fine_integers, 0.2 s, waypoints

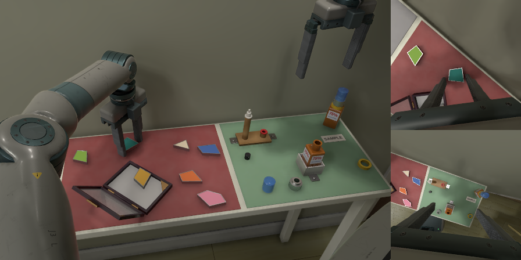R 599 -433 1050, 0 0 -100, -6 -100 0, 128. L 772 40 802, 0 0 -100, 56 -83 0, 61. Camera 85 150 1489, 67 -31 -68, -40 -92 2
59851,-43333,104957,-31369,965,27,12800,77203,3970,80212,-30015,-9144,-41,6079

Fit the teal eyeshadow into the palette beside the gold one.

59857,-43321,104960,-31415,844,23,12800,77208,3965,80296,-30027,-9150,80,4179
